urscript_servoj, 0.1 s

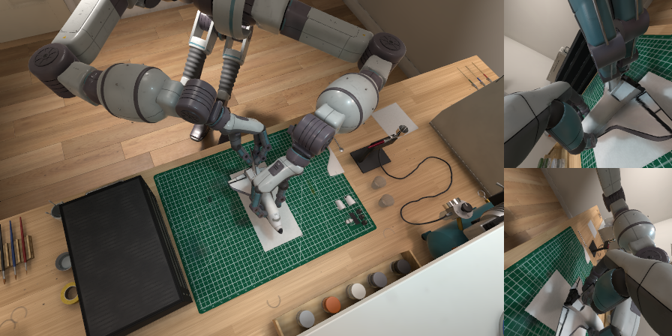R joints 122 -1 -78 93 -88 55 127, 573 419 143, 37 37 -85, -71 71 0, 0, tips 22 50 152, 30 69 154, 6 68 153. L joints 1 83 41 116 83 -48 -29, 675 517 95, 37 24 -90, -70 70 -10, 31, tips 21 -31 153, 30 -82 154, 6 -82 155. Torso joints 272. Camera 965 512 904, -43 -10 -90, -35 93 7
servoj([2.1333, -0.0213, -1.3608, 1.6288, -1.5364, 0.9651, 2.2137]) # right
rq_move(255) # right
set_thumb([0.022, 0.050, 0.152]) # right
set_index([0.030, 0.069, 0.154]) # right
set_middle([0.006, 0.068, 0.153]) # right
servoj([0.0256, 1.4572, 0.7100, 2.0282, 1.4506, -0.8441, -0.5092]) # left
rq_move(189) # left
set_thumb([0.021, -0.031, 0.153]) # left
set_index([0.030, -0.082, 0.154]) # left
set_middle([0.006, -0.082, 0.155]) # left
set_torso([0.272])

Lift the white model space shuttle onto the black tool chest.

servoj([2.1652, 0.0079, -1.3072, 1.6073, -1.4704, 1.0189, 2.1678]) # right
set_thumb([0.024, 0.057, 0.150]) # right
set_index([0.030, 0.062, 0.152]) # right
servoj([0.0509, 1.5629, 0.7086, 2.0068, 1.4863, -0.8383, -0.4406]) # left
rq_move(221) # left
set_thumb([0.022, -0.043, 0.151]) # left
set_index([0.030, -0.077, 0.153]) # left
set_middle([0.006, -0.078, 0.153]) # left
